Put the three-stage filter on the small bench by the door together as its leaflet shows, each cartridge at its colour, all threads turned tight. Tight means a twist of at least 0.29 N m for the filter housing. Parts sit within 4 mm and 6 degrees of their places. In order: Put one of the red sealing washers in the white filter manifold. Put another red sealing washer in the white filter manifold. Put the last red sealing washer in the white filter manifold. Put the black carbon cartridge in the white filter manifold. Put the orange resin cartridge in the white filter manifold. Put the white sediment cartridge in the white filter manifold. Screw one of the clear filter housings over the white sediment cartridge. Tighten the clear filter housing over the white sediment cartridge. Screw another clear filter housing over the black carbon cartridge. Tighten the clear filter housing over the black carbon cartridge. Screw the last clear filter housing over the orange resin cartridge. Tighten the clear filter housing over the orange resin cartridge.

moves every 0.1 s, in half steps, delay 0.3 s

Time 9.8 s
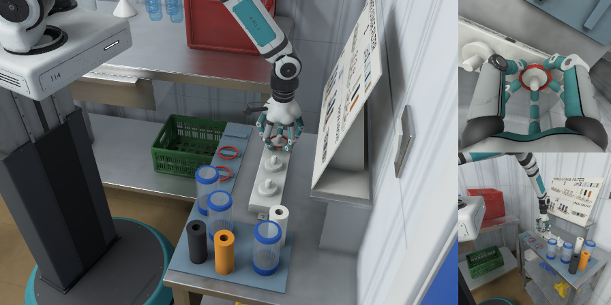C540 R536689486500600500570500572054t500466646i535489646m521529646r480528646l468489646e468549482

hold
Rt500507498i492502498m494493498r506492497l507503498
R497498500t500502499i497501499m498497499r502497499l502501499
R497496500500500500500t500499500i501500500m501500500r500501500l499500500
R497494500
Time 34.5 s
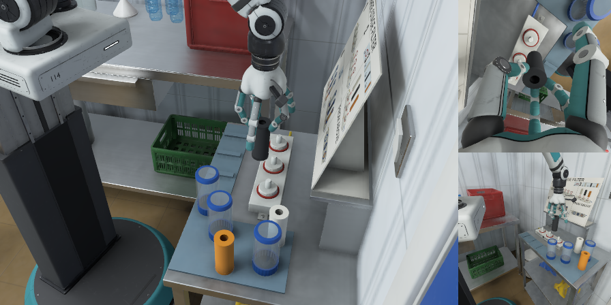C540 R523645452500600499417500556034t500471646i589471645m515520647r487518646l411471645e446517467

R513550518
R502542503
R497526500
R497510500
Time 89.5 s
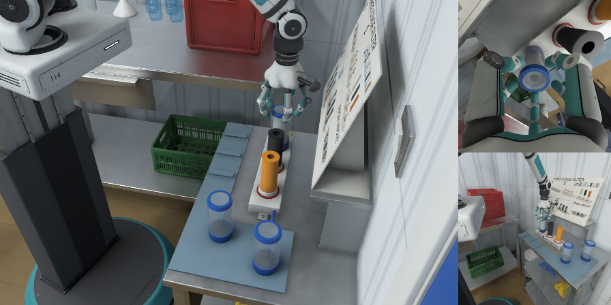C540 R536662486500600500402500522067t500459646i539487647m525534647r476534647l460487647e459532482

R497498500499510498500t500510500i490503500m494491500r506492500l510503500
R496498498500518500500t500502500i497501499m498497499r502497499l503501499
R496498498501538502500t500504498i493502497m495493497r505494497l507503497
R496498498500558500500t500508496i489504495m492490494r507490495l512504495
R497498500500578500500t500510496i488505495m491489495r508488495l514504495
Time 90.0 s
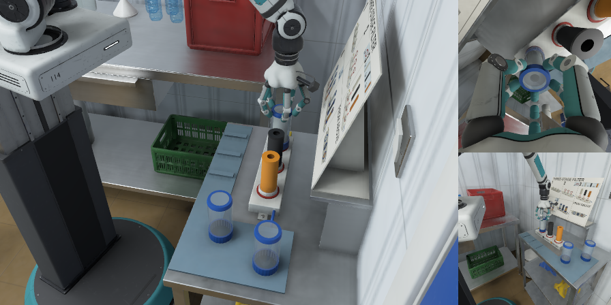C540 R536661486500600500404500529055t500465647i533489647m521528647r479529647l466489647e459531482

R497496500500594500500i489505496
R497496500500602500500
R497496500500602500500r506488495
R497496500500602500500
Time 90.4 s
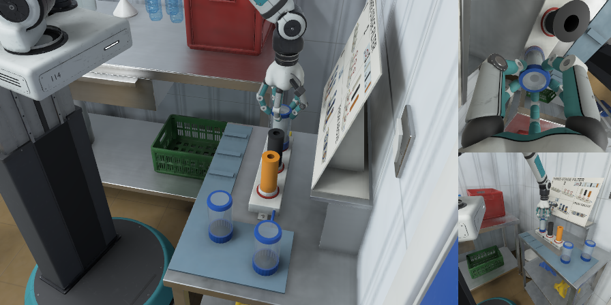C540 R536662486500600500435500576052t500466646i532489645m520527646r480528646l467489646e459532482

R497496500500602500500
R497496500500602500500
R499496498500602500500
R499496498500602500500
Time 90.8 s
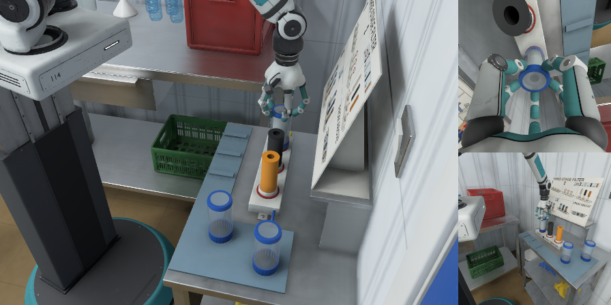C540 R536662486500600500498500600052t500466646i532489645m520527646r480528646l467489646e459532482

R496496498500602500500
R496496498500602500500
R496496498500602500500
R496496498500602500500
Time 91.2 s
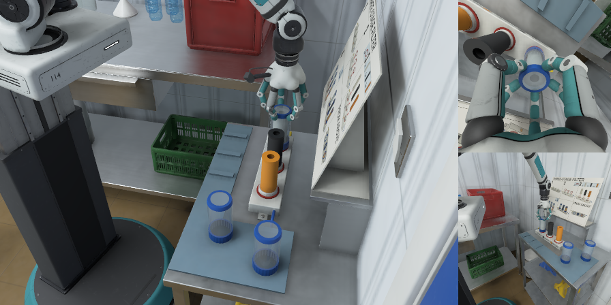C540 R536662486500600500576500565052t500466646i532489646m520527646r480528646l467489646e459532482

R496496498500602500500
R496496498500602500500
R496496498500602500500
R496496498500602500500m491491495r505488495l513503495
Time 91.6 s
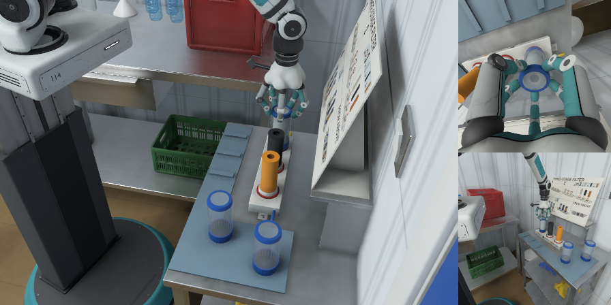C540 R536662486500600500600500503052t500466646i532489646m520527646r480528646l467489646e459532482

R496496498500602500500
R496496498500602500500
R496496498500602500500
R496496498500600500500
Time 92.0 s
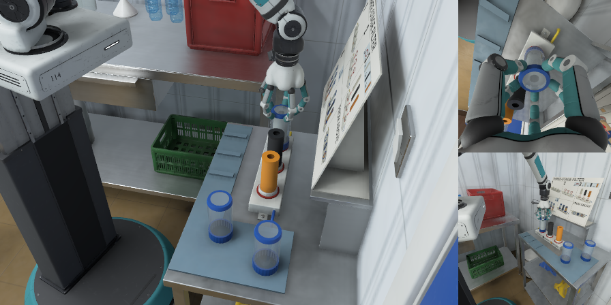C540 R536662486500600500566500425052t500466646i532489646m520527646r480528646l467489646e459532482

R496496498500590500500
R496496498500576500500
R494496499500558500500
R497496500499544498500
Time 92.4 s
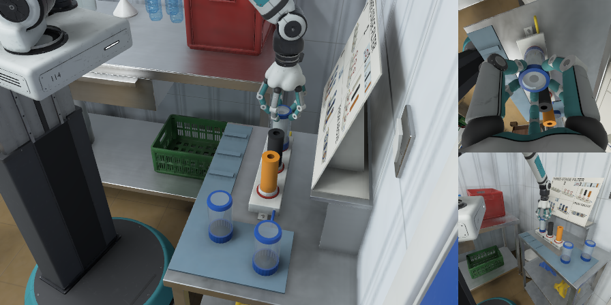C540 R536662486500600500497500400052t500466646i532489646m520527646r480528646l467489646e459532482

R497496500499534498500i490507496m489494496r503487496l514501495
R497496500500526500500i491509496r501485496l515498495
R497496500500516500500i492511496m486496496l515496495
hold
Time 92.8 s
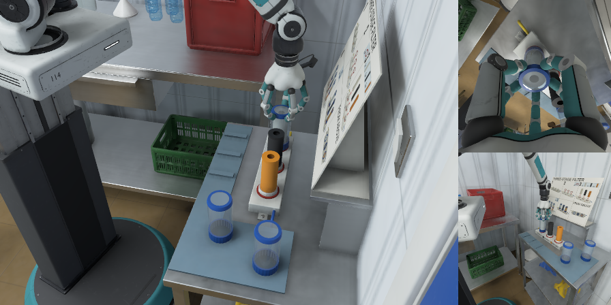C540 R536662486500600500463500407052t500466646i531486646m523525646r483530646l466493646e459532482

Ri492513496m484497496l515494495
hold
R496496498500506500500t500509497i492514496m482497495r502484495l516494495
R496496498500514500500
R496496498500520500500i491515495m481496494r503483494l516496494
R496496498500518500500
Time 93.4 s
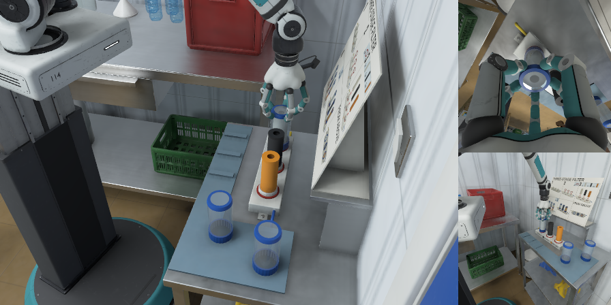C540 R536662486500600500459500409052t500466646i531486646m524525646r481528646l468490646e459532482

Ri492515495
hold
hold
Rt500505499i495505498m493496498r502492498l508499498
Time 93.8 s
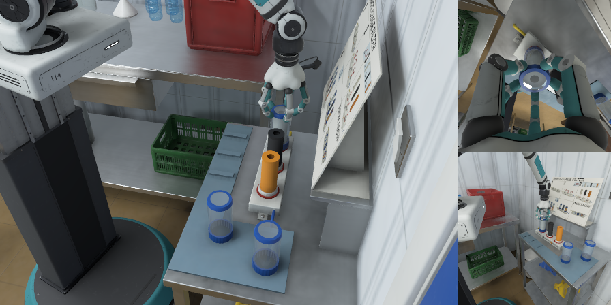C540 R536662486500600500452500412052t500466646i531487646m524525646r481528646l468489646e459532482

R496494498t500501500i500499500m500499500r501500500l501500500
Rt500499500m500501500r499500500l499500500
R496492498502504499500i501501500m499502500r499501500
R499488498502494499500t500499500m499502500l499499500
R497480500500482497500i501501500r499501500
R494464499497464485500t500496500i505499500m503504500r497504500l496498500
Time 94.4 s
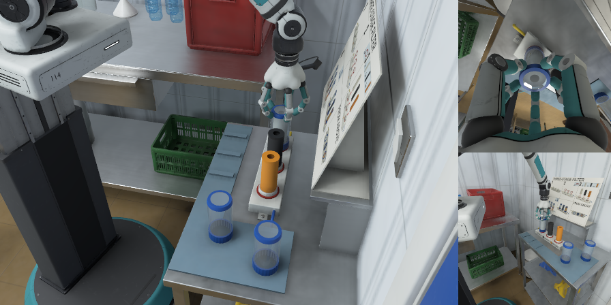C540 R536662486500600500451500413055t500464646i533485646m526525647r480529646l466490646e459531482

R492450496497446471500t500491500i509499500m504509500r495507500l491497500
R486450488493434466500i509499500m503509500r494506500
R481458477486426466500i506500500m501507500
R477474464479422473500i503500500
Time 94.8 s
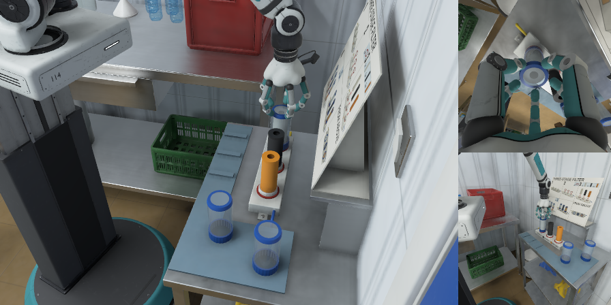C540 R536656486508600500470502404060t500462647i535485646m526528647r478531646l464488646e453524482

R471490452474420484500m499502500r499501500
R467500443473420492500
R466504441470420499500
R467504443468420503500i501501500
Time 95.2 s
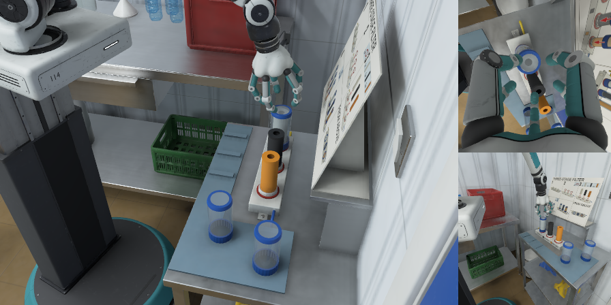C540 R533649479530595500527491404075t500454647i543485646m528536647r473536646l457486646e443514478

R467506443470420506500
R466506441471420508500
R466506441471418508500
R466506441471418508500
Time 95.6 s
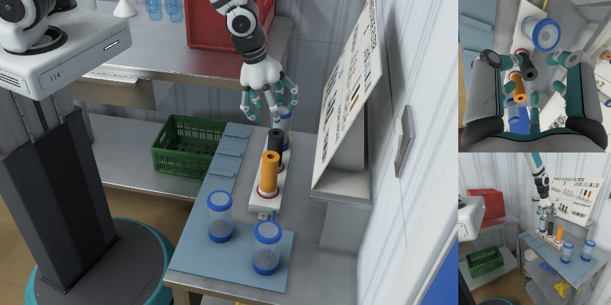C540 R526650467531595497576473441075t500454647i543486646m527537647r473537646l456486646e441512473

R467506443471420508500
R467506443472420510500
R466506441472418510500
R466506441475418510500
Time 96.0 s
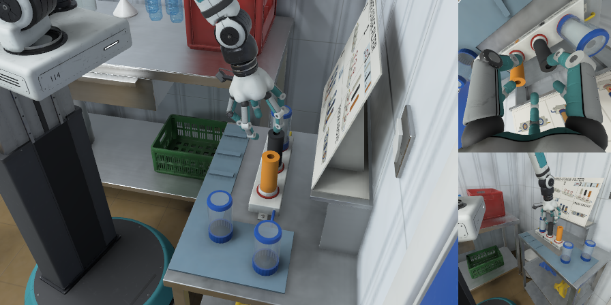C540 R520652455528596496596471495075t500454647i544486646m527537647r473537646l456486646e439512469

R467504443475418510500
R466506441475418510500
R465506439475416510500
R465506439475414510500
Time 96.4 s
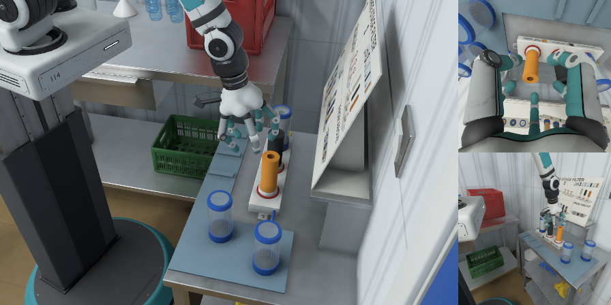C540 R512654441525597493576485563075t500454647i544486646m527537647r473537646l456486646e437511462

R465504439475414510500
R465504439475416510500
R466506441479418512500
R468506444483422514500
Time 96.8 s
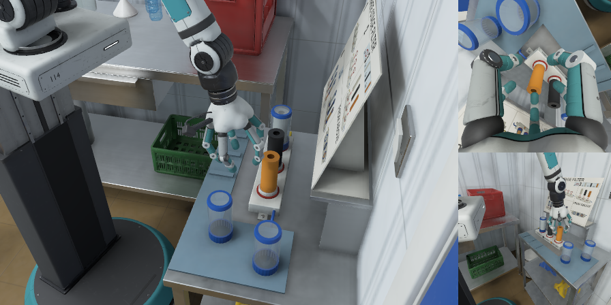C540 R505655428523597490522505598075t500454647i544486646m527537647r473537646l456486646e435512456

R474506450489430520500
R477508457498440526500
R485510469508458529500
R492508481514476527500
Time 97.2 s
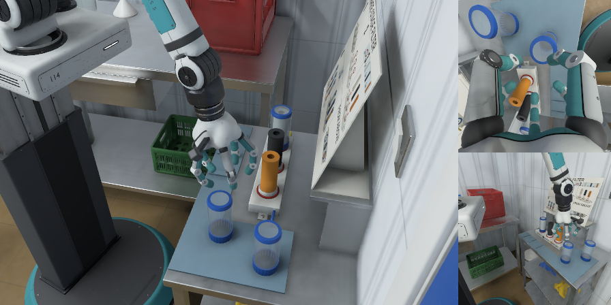C540 R498657415519598490461517590075t500454647i544486646m527537647r473537646l456486646e435513450

R495502493510490518500
R496498498
R496498501500500500500
hold
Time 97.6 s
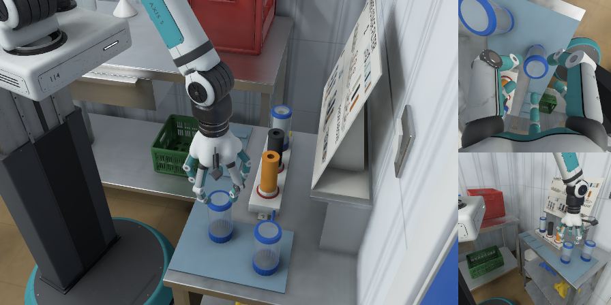C540 R495659410503600499436503577075t500454647i544486646m527537647r473537646l456486646e438518445

hold
hold
hold
R498500501
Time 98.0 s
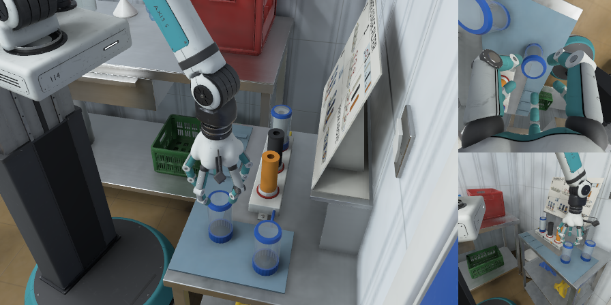C540 R495659409500600500435500576075t500454647i544486646m527537647r473537646l456486646e439519445

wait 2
R499500498
R499512498t500504500i497501500m498497500r502497500l503501500
R499524498t500505500i496501500m497496500r503496500l504501500
R500532500t500505500i496501500m497496500
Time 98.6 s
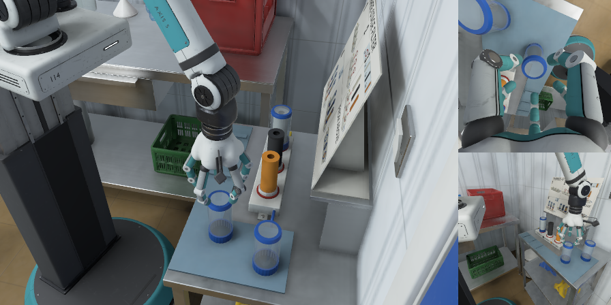C540 R495659410500600500435500576075t500454647i544486646m527537647r473537646l456486646e439519445

R500534500t500505500i496501500m497496500r503496500l504501500
R497528500t500505500i496501500m497496500r503496500l504501500
R496522501t500505500i496501500m497496500l504501500
R497512500t500505500i496501500m497496500r503496500l504502500
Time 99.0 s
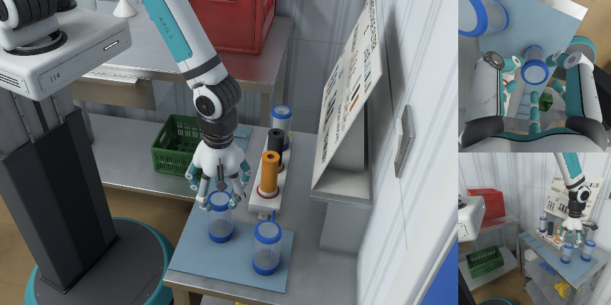C540 R495666409500600500435500576065t500460646i540487646m524533647r476533646l460487646e442523443

Rt500505500i496501500m497496500l504502500
Rt500499500i496501500m500499500r503497500l504502500
Rt500499500i496501500r500501500l504501500
Ri499500501l504501501
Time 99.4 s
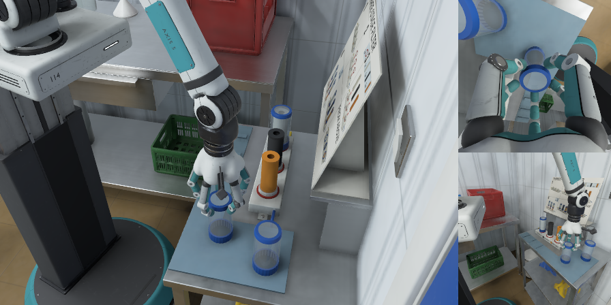C540 R495670409500600500435500576055t500465647i535489646m521529647r479529647l465489646e443525442

Rt500504499i497501499m497496499r502497499l502501499
R497496500t500508498i491503497m493491497r506491497l508502497
R497486500t500512496i486505494m490486494r510486494l513504494
R497468500i485505494m490486494l515505494
R498440501
R499414506500498500500t500511496
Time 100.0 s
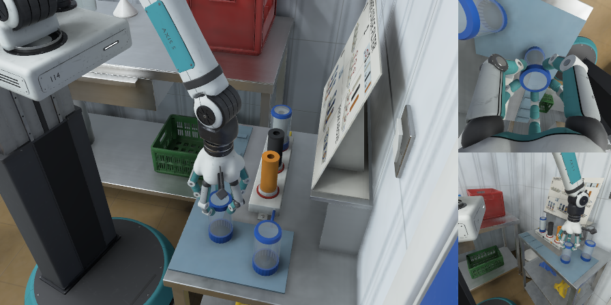C540 R495669409500600500435500576053t500466647i533489646m521528647r479528646l467489646e443524442

R507402517500496500500
R518400529500492500500
R529408545500488500500
R538422561500484500500
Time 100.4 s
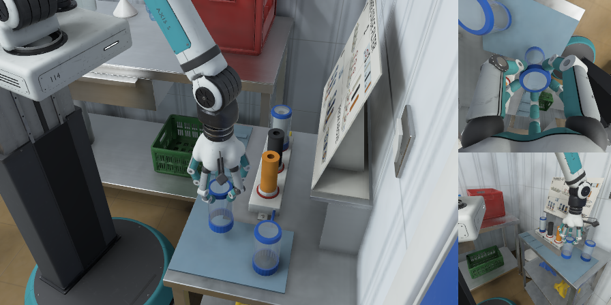C540 R496655410500600500434500576052t500466646i533489646m520528647r480528646l468490646e436515448

R547440574501480502500
R553454582501478502500
R555462586500478500500
R555464586502476499500
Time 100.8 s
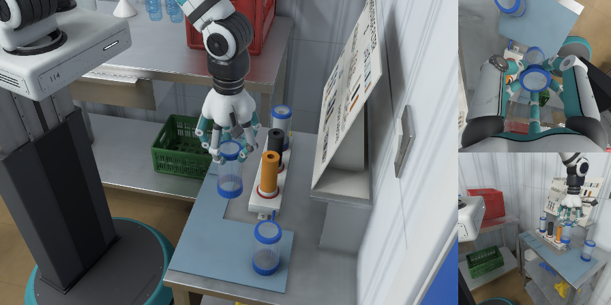C540 R503636422501600499427501568052t500466646i533489646m520528647r480528646l468490646e432509457

R554464587502476499500
R554466587502478499500
R555466586502478499500
R552474581502478499500
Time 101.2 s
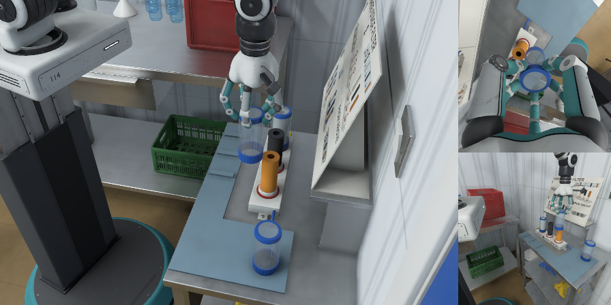C540 R516628441500600499416500554052t500466646i533489646m520528647r480528646l468490646e435509466

R537506560500482500500
R521536537500490500500
R508542514502496499500i486504495m491486494l513504495
R500532503
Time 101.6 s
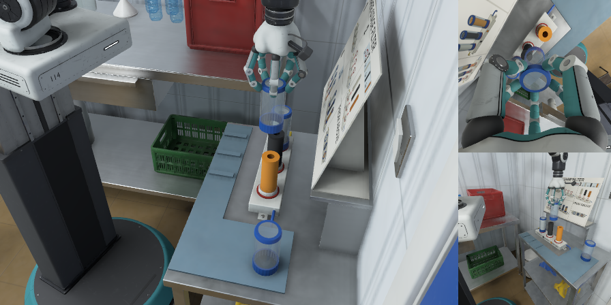C540 R529623460500600499408500539052t500466646i533489646m520528647r480528646l468490646e440512472

R496514498
hold
R497498500
hold
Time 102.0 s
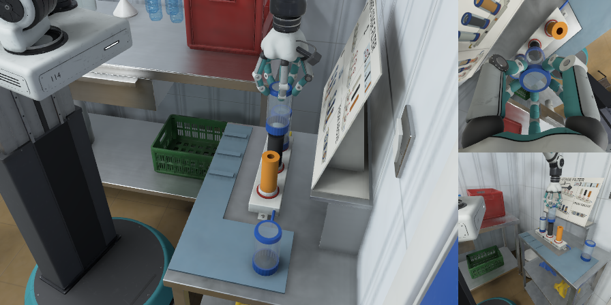C540 R531631463500600500407500536052t500466646i533489646m520528647r480528646l468490646e444515472

R497500500
R496506498
R494518499
R494532499
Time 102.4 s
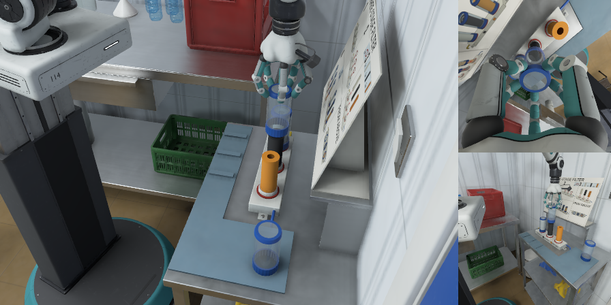C540 R531631463500600500407500536052t500466646i533489646m521528647r480528646l468490646e444515472

R497544500
R497560500
R497572500
R497574500
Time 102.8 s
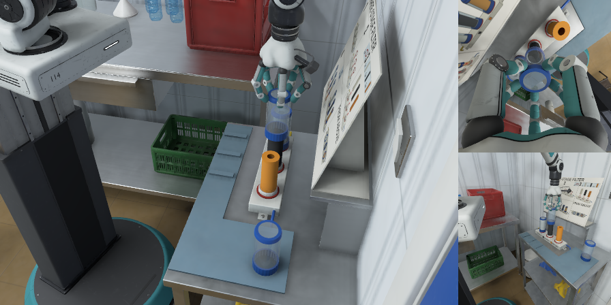C540 R531637463500600500407500536052t500466646i533489646m521528647r480528646l468490646e447518472

R497564500
R496546498
R496530498
R497518500
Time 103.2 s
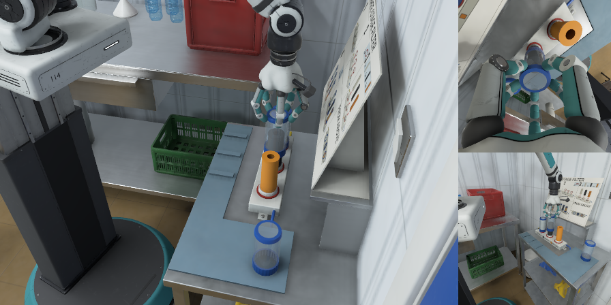C540 R531653463500600500407500536052t500466646i533489646m521528647r480528646l468490646e454525471

R497512500
R497504500t500512495i486504495m490487493l513503495
hold
hold
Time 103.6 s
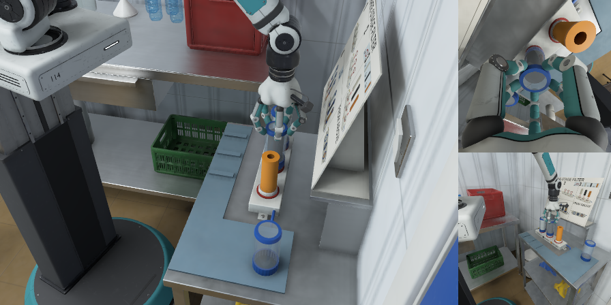C540 R531660463500600500407500536052t500466646i533489646m521528647r480528646l468490646e456528471

R496500498500514500500
R496500498500530500500
R497500500500550500500
R497500500500570500500
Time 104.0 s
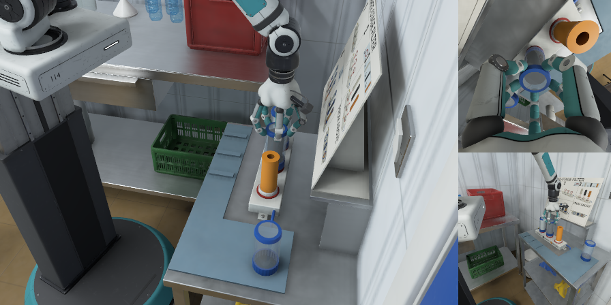C540 R531660463500600500408500540052t500466646i532489646m520528646r480528646l468490646e456528471

R497500500500588500500
R497500500500600500500
R497500500500602500500
R497500500500602500500
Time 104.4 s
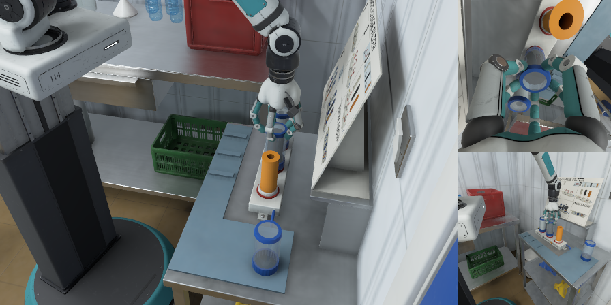C540 R531660463500600500439500579052t500466646i532489646m520528646r480528646l468490646e456528471

R497500500502604499500
R497500500502604499500
R497500500500604500500
R497500500500602500500
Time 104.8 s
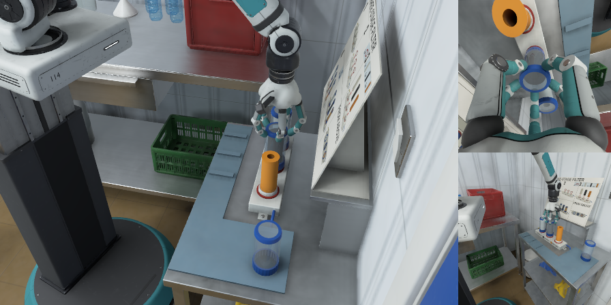C540 R531661463500600500513500599052t500466646i532489646m520528646r480528646l468490646e456528471

R497500500500602500500
R497500500502604499500
R497500500502604499500
R497500500500602500500
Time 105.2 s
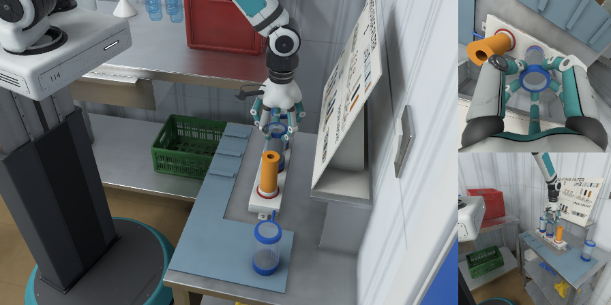C540 R531661463500600500573500569052t500466646i532489646m520527646r480528646l468490646e456528471

R497500500500602500500i487504495r509487494l513502495
R497500500502602499500
R499500498502602499500
R499500498500602500500
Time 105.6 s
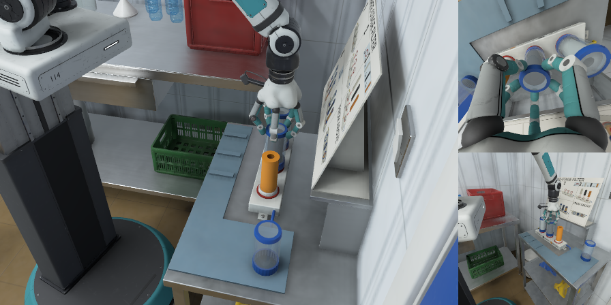C540 R531661463500600500599500488052t500466646i532489646m520527646r480527646l468490646e456528471

R497500500499604498500
R497500500499604498500
R497500500502602499500
R499500498502602499500
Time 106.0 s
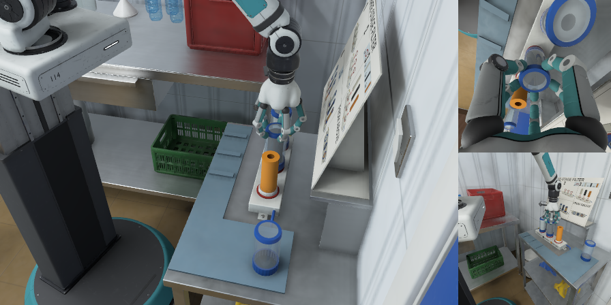C540 R531661463500600500561500421052t500466646i532489646m520527646r480527646l468489646e456528471

R499500498500602500500
R497500500499602498500
R497500500499602498500
R497500500500602500500
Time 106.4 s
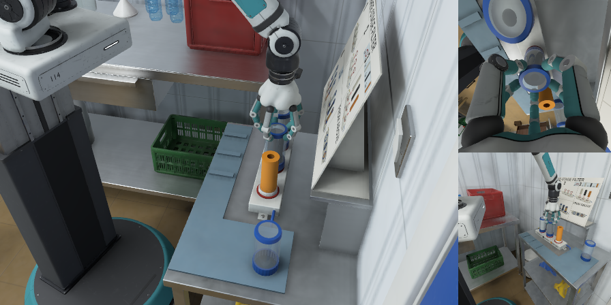C540 R531661463500600500488500401052t500466646i532489646m520527646r480527646l468489646e456529471

R499500498500602500500
R497500500500602500500
R497500500500600500500
R496500498500570500500
